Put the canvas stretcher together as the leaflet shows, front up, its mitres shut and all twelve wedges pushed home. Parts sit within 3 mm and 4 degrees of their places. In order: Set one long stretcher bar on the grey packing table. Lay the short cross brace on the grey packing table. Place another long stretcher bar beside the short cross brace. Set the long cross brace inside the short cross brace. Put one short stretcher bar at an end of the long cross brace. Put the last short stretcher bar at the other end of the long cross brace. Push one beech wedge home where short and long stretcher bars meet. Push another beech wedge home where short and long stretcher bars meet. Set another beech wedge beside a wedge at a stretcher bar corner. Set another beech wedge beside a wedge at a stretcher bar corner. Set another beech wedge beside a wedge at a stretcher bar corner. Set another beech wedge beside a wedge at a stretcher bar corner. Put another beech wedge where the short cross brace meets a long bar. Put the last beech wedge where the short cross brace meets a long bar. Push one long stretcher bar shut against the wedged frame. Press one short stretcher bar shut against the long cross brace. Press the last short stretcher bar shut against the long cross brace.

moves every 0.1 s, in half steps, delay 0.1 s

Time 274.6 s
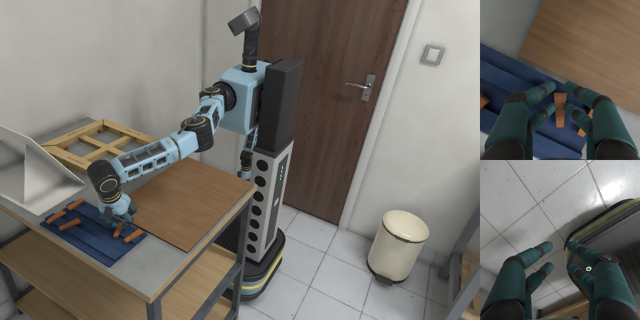C533 R530821671500600500543500410020t519482631i519518631m481518631r481482631e540692689 L419693447502595531600500491011t519514631i519486631m481486631r481514631e474632481

L502500502500510500500
L504500502500518500500
L506500503500526500500
L506500501500530500500e490508501
L506500501500530500500
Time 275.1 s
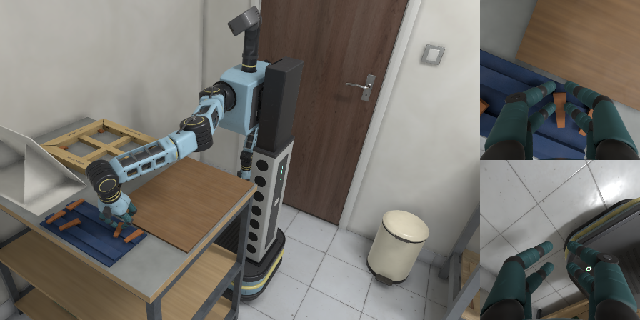C533 R530821671500600500543500410020t519482631i519518631m481518631r481482631e540692689 L420693447505595531598500482011t519514631i519486631m481486631r481514631e473632482

L506500501500530500500m500501500
L506500501500530500500
L508500501498532500500
L508500501498532500500
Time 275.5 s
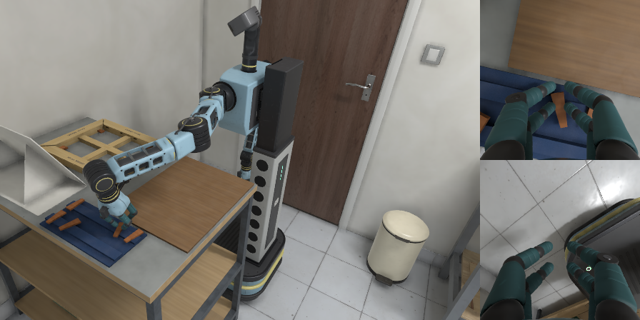C533 R530821671500600500543500410020t519482631i519518631m481518631r481482631e540692689 L420693447510595529594501465011t519514631i519486631m481485631r481514631e471633482

L508500503500530500500
L508500503500530500500m500502500
L508500503500530500500
L506498501500530500500
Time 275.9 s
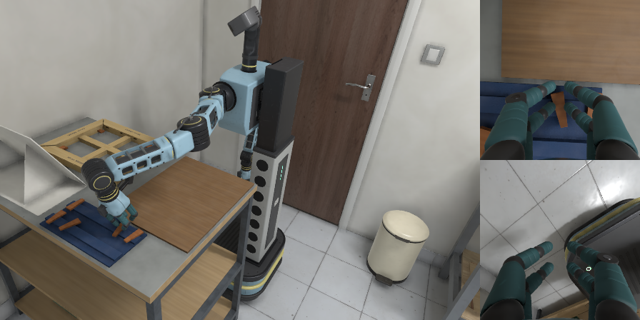C533 R530821671500600500543500410020t519482631i519518631m481518631r481482631e540692689 L422693447515595527586500449011t519514631i519486631m481486631r481514631e471632482

L506498501500528500500
L504500500500520500500
L504498502500512500500
L504490502m500502499r500499499
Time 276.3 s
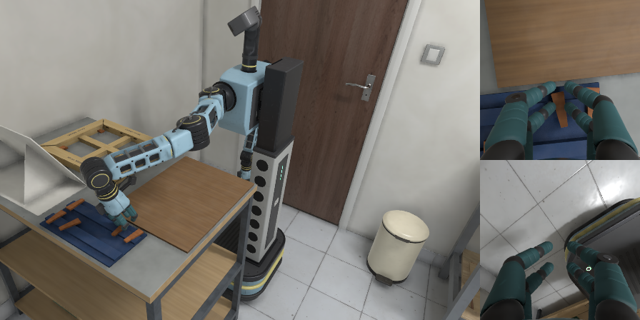C533 R530821671500600500543500410020t519482631i519518631m481518631r481482631e540692689 L422693447519595524578500438011t519514631i519486631m481486631r481515631e471631482

L504482502500500500500
L505480509500492500500
L508480517500482500500m500499500
L512482523500476500500
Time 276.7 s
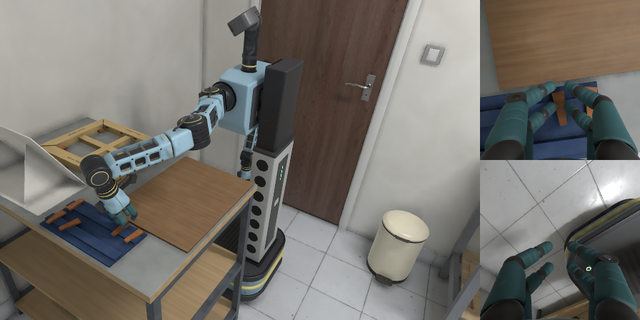C533 R530821671500600500543500410020t519482631i519518631m481518631r481482631e540692689 L423690447519595524578500438011t519514631i519486631m481487631r481514631e473630482

L512484523500474500500r500500501
L508488517e523506496
L505492511502490500500e514506500
hold
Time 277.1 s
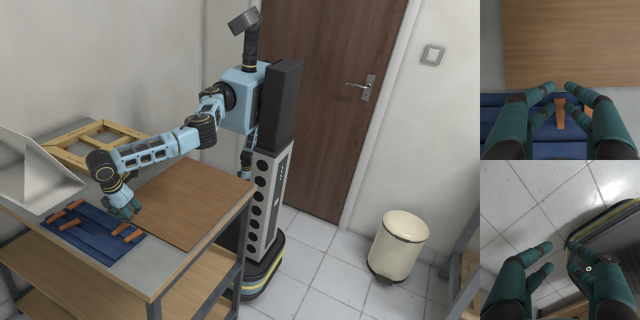C533 R530821671500600500543500410020t519482631i519518631m481518631r481482631e540692688 L424688451516595526585500448011t519514631i519486631m481486631r481514631e477630481

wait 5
L500500502
hold
hold
L502498502
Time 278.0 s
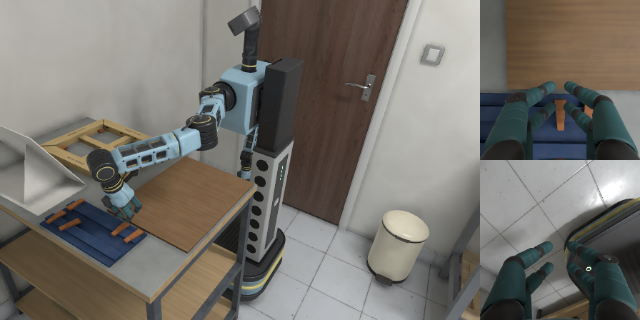C533 R530821671500600500543500410020t519482631i519518631m481518631r481482631e540692688 L424688451515595527586501449011t519514631i519486631m481486631r481514631e477630481

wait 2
L502504500498496500500t500506500i500494500m500494500r500506500
L500510500498494500500t500508500i500492500m500492500r500508500
hold
L500506500
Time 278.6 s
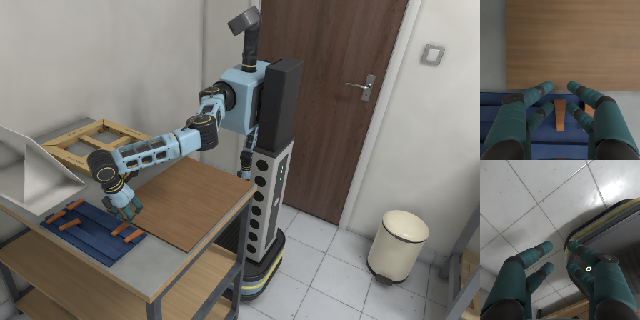C533 R530821671500600500543500410020t519482631i519518631m481518631r481482631e540692688 L424689451515595527587500451024t519520631i519480631m481480631r481520632e478630481

L502512500
L502520502
L502524502
L502522502
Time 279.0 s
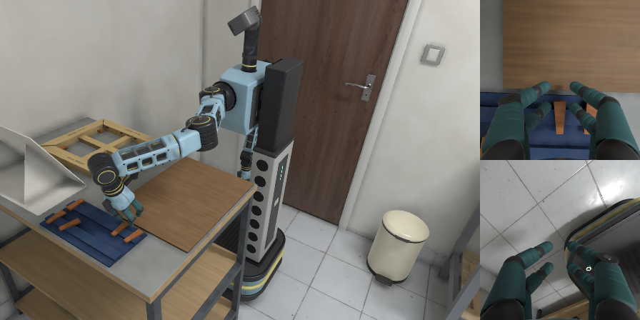C533 R530821671500600500543500410020t519482631i519518631m481518631r481482631e540692688 L424692451515595527587500451027t519522631i519478631m481478631r481521631e477631481

L502514500
hold
hold
L500500502
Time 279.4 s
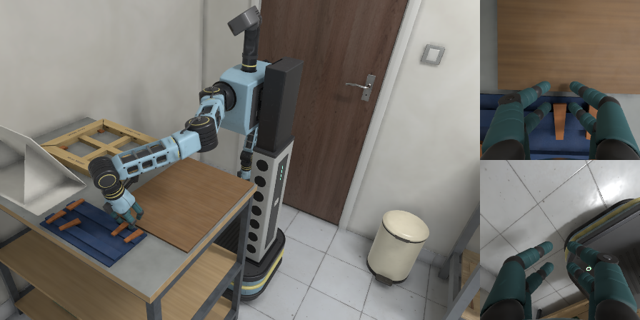C533 R530821671500600500543500410020t519482631i519518631m481518631r481482631e540692688 L424694451515595527587500451027t519522631i519478631m481478631r481521631e477632481

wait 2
Lm500511500r500488499
hold
Lm500511499r500488498
Lm500513498r500487497
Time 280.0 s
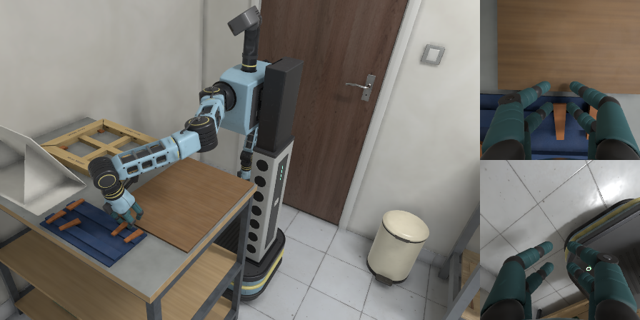C533 R530821671500600500543500410020t519482631i519518631m481518631r481482631e540692688 L424694451515595527587500451027t519522631i519478631m481483632r481516632e477632481

Lm500514496r500486496
hold
hold
hold
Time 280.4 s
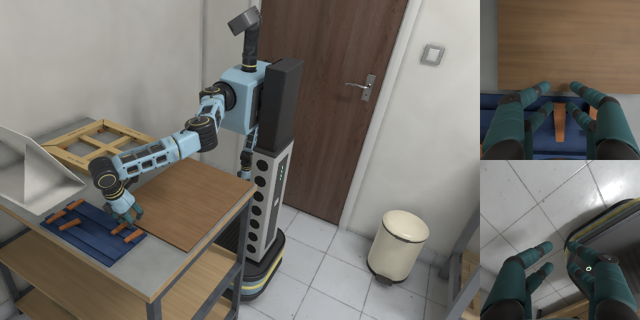C533 R530821671500600500543500410020t519482631i519518631m481518631r481482631e540692688 L424694451515595527587500451027t519522631i519478631m481484633r481516633e477632481

hold
L502484500
L499468508500504498500
L482462540500524498500
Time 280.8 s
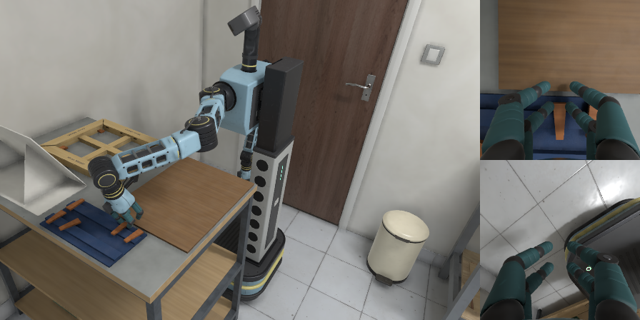C533 R530821671500600500543500410020t519482631i519518631m481518631r481482631e540692688 L424693451515595527587500451027t519522631i519478631m481484633r481516633e477631481

L459466580500550500500e490490501
L444472611502568500500e478496502
L436476624502578500500e467496504
L436478628502580498500e455492507
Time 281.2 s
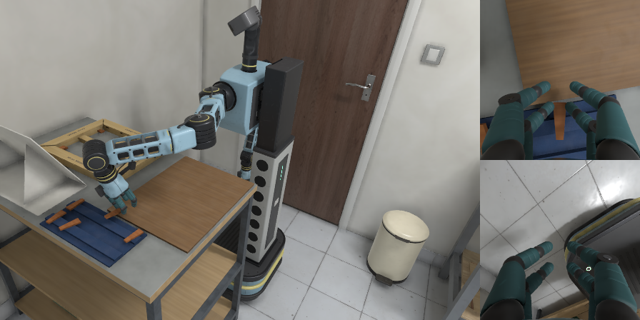C533 R530821671500600500543500410020t519482631i519518631m481518631r481482631e540692689 L416687466523595520567500426027t519522631i519478631m481484633r481516633e475629482

L436480630502582498500e443490510
L436482630502582498500
L436484630502582498500
L436488630502580498500
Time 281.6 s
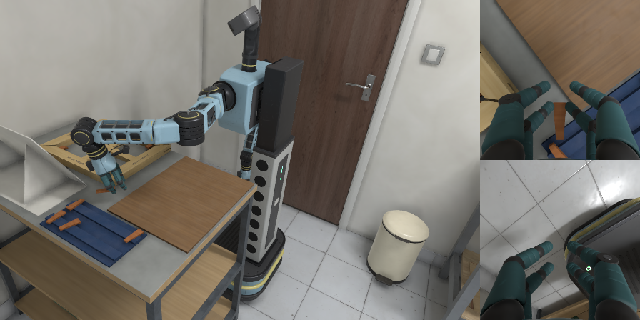C533 R530821671500600500543500410020t519482631i519518631m481518631r481482631e540692688 L405685486531595508526499404027t519522631i519478631m481483633r481516633e464628483

L437490632502580498500
L437494632502580500500
L438496630502582500500
L438496630502582500500
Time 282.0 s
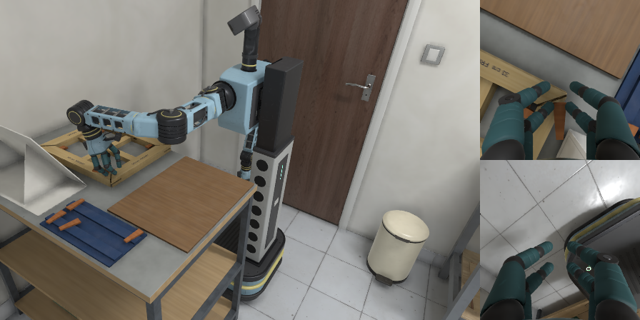C533 R530821671500600500543500410020t519482631i519518631m481518631r481482631e540692688 L394683507532594494481500402027t519522631i519478631m481483633r481516633e450631489

L438498630500582500500
L440500630500580500500
L440502630500580500500
L440502628500582500500
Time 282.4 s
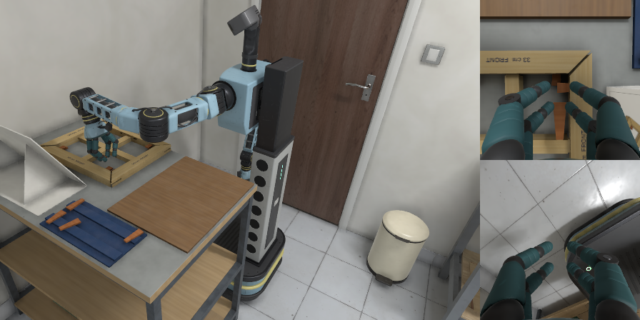C533 R530821671500600500543500410020t519482631i519518631m481518631r481482631e540692688 L383684528527594480439500421027t519522631i519478631m481483633r481516633e434636500

L440502628500582500500
L440502628500582500500e431512597
L440504628500582500500e436504604
L438504628500582502500
